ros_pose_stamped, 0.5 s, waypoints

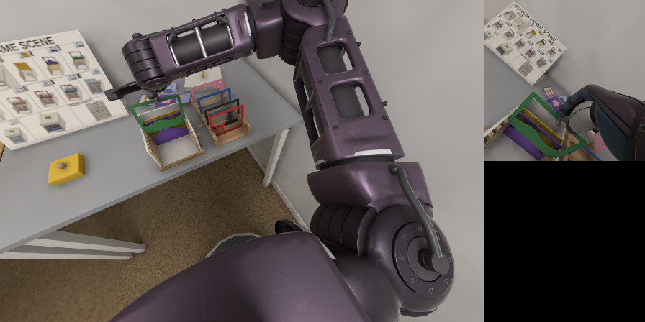R 567 32 204, 22 9 -97, 97 11 23, 0, tips 12 36 104, 19 45 105, 5 44 105, -9 36 47, -18 35 42. Base. Camera 114 -30 500, 48 -22 -85, -42 -91 0
pose: {position: {x: 0.5674, y: 0.0319, z: 0.2043}, orientation: {x: 0.660, y: 0.742, z: 0.108, w: 0.053}}
gripper: {position: 0.0000}
thumb: {thumb_x: 0.0124, thumb_y: 0.0363, thumb_z: 0.1035}
index: {index_x: 0.0192, index_y: 0.0446, index_z: 0.1050}
middle: {middle_x: 0.0050, middle_y: 0.0437, middle_z: 0.1055}
ring: {ring_x: -0.0087, ring_y: 0.0360, ring_z: 0.0467}
little: {little_x: -0.0182, little_y: 0.0349, little_z: 0.0425}
base: {forward: 0.0000, left: 0.0000, turn_left: 0.000}

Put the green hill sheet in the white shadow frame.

pose: {position: {x: 0.5666, y: 0.0394, z: 0.1786}, orientation: {x: 0.661, y: 0.742, z: 0.079, w: 0.079}}
thumb: {thumb_x: 0.0177, thumb_y: 0.0724, thumb_z: 0.0785}
index: {index_x: 0.0149, index_y: 0.0238, index_z: 0.0930}
middle: {middle_x: 0.0032, middle_y: 0.0216, middle_z: 0.0900}
ring: {ring_x: -0.0088, ring_y: 0.0362, ring_z: 0.0463}
little: {little_x: -0.0179, little_y: 0.0349, little_z: 0.0425}
base: {forward: 0.0000, left: 0.0001, turn_left: 0.000}
